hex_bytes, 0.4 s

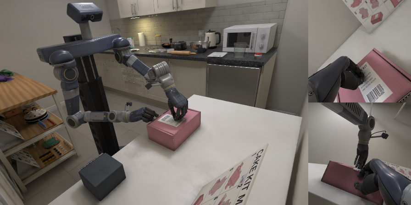R -39 487 776, 86 49 -12, 42 -82 -39, 6, tips 15 32 124, 15 63 126, 6 44 74, -10 40 66, -22 39 60. L 57 447 706, -6 100 6, -64 -8 76, 0, tips 13 -39 124, 21 -49 125, 4 -50 125, -13 -51 122, -28 -53 109. Base. Camera 546, -5 45 89, 99 11 0

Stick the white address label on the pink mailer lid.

800800800800800800EFF8008008008017F67F480080080080080080080080080085AA7F856800800800FFF8137C87FA7EE8157F480D8117FF800800800800800800800800800
